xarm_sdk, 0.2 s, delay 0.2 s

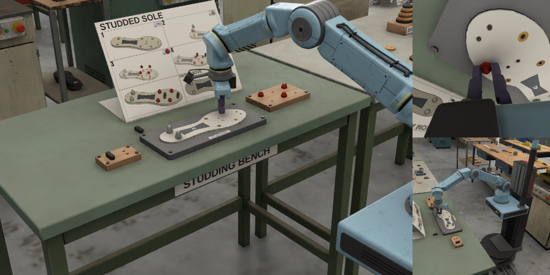R 729 85 919, 0 0 -100, -83 56 0, 16. Base. Camera -480 1065 1608, 71 -54 -45, -62 -79 -3
arm.set_servo_cartesian([729.5, 85.2, 918.9, -179.9, -0.1, -124.3])
arm.set_gripper_position(183)
base.move(0.0, 0.0, 0.0)

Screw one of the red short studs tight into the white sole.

arm.set_servo_cartesian([729.2, 84.9, 919.5, -179.9, 0.0, -127.3])
arm.set_gripper_position(304)
base.move(0.0, 0.1, 0.0)
